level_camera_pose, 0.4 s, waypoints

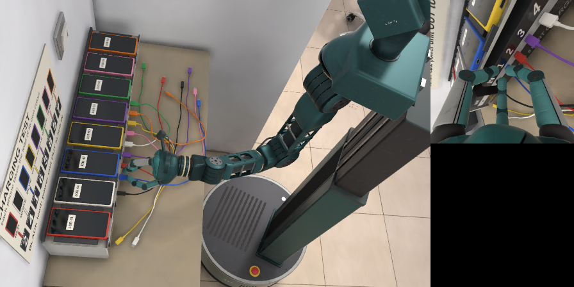R -60 1133 500, -84 54 2, 54 84 -2, 16, tips 0 -16 152, 14 8 153, -14 8 153. Base. Camera 1228, 15 87 47, 99 -17 0
R485783375416554502554584498016t500500500i500500500m500500500 B500500500

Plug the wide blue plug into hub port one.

R488786384416554503554584499016t500499500i501500500
